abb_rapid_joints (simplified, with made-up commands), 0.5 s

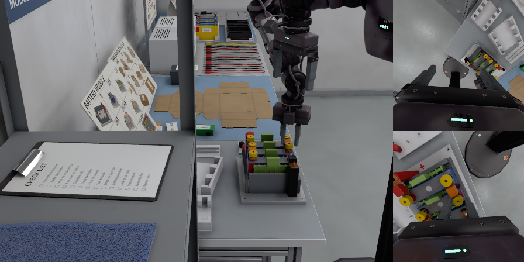R joints 66 49 -96 115 -74 -24 116, 350 -175 150, 0 0 -100, -60 80 1, 32. L joints 121 5 -111 79 -79 34 161, 512 -5 439, 0 0 -100, 0 -100 0, 110. Torso joints 916. Base. Camera 1296 849 829, -46 -78 -42, -86 51 -2
T_ROB_R: MoveAbsJ [65.7,49.4,-95.6,115.1,-73.9,-24.3,116.3], v10, fine, tool0;
T_ROB_R: g_MoveTo 31.7;
T_ROB_L: MoveAbsJ [121.4,4.8,-111.4,78.5,-78.6,34.1,161.2], v10, fine, tool0;
T_ROB_L: g_MoveTo 110.0;
Set_torso [915.9];
Set_base [0.0,0.0,0.0];

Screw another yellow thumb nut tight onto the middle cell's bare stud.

T_ROB_R: MoveAbsJ [71.3,48.3,-102.3,115.7,-71.2,-22.7,51.5], v60, fine, tool0;
T_ROB_L: MoveAbsJ [121.5,4.8,-111.4,78.5,-78.7,34.2,161.2], v10, fine, tool0;
